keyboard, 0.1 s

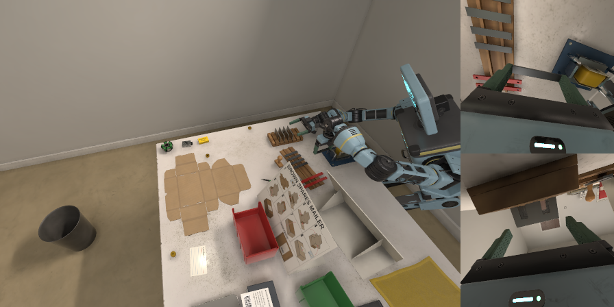R 408 1030 1109, -95 20 -25, 25 -2 -97, 110. L 520 990 876, 1 100 0, 94 -1 34, 95. Base. Camera 1107, -2 75 66, 100 3 0

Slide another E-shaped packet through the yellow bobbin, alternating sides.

L> d23 r4 w13 e1 x13
